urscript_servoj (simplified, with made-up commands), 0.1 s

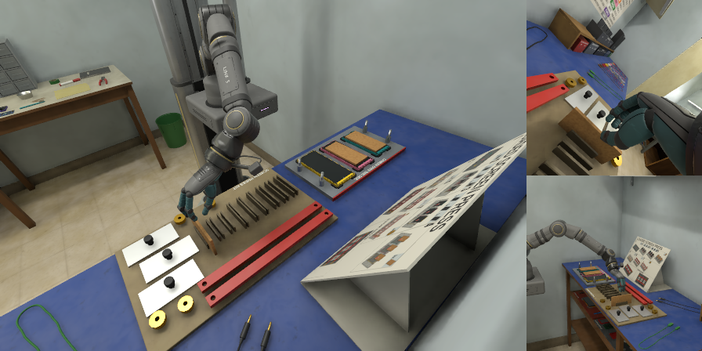R joints 20 52 -4 73 -62 51 107, 539 -341 876, 1 -26 -97, 2 -97 26, 15, tips 13 26 104, 20 53 105, 5 53 105. Torso joints 524. Base. Camera 945 -419 1288, -64 41 -64, 60 80 -9
servoj([0.3468, 0.9106, -0.0669, 1.2655, -1.0905, 0.8936, 1.8734])
rq_move(208)
set_thumb([0.013, 0.026, 0.104])
set_index([0.020, 0.053, 0.105])
set_middle([0.005, 0.053, 0.105])
set_torso([0.524])
set_base([0.000, 0.000, 0.0000])

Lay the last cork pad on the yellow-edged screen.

servoj([0.3572, 0.9293, -0.0708, 1.2446, -1.0910, 0.8814, 1.8675])
rq_move(210)
set_base([0.000, 0.000, 0.0003])
